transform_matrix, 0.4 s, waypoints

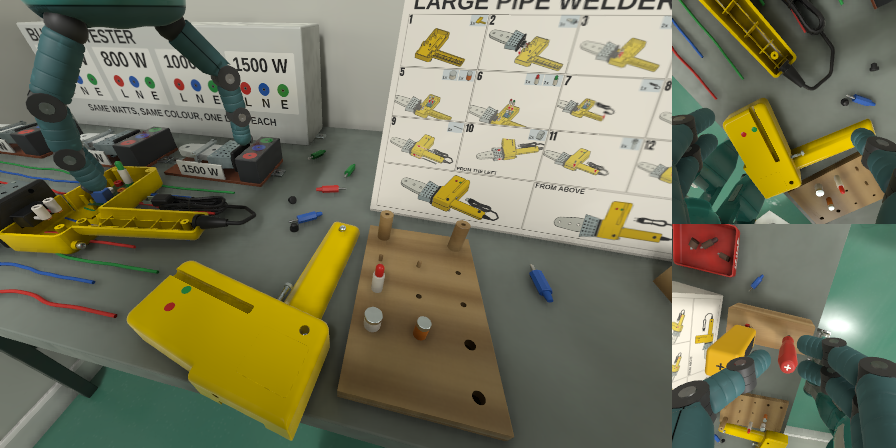R 346 -391 288, 1 0 -100, -96 -28 -1, 21, tips 0 -19 145, 12 19 146, -12 19 147. L 375 216 150, -1 0 -100, 80 -60 0, 110, tips 0 64 146, 12 -63 147, -12 -63 147. Base. Head 14 40. Camera 191 20 246, 75 18 -64, 23 -97 0
right matrix: 0.285 -0.958 0.014 0.346 -0.959 -0.285 0.001 -0.391 0.003 -0.014 -1.000 0.288; gripper: 0.021; thumb: 0.000 -0.019 0.145; index: 0.012 0.019 0.146; middle: -0.012 0.019 0.147
left matrix: 0.605 0.796 -0.007 0.375 0.796 -0.605 -0.005 0.216 -0.008 -0.002 -1.000 0.150; gripper: 0.110; thumb: 0.000 0.064 0.146; index: 0.012 -0.063 0.147; middle: -0.012 -0.063 0.147
base: 0.000 0.000 0.000
head: 0.237 0.697

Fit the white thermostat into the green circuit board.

right matrix: -0.411 -0.911 0.011 0.347 -0.912 0.411 -0.001 -0.391 -0.004 -0.010 -1.000 0.288; thumb: 0.000 -0.020 0.145; middle: -0.012 0.018 0.146
left gripper: 0.109; thumb: 0.000 0.064 0.145
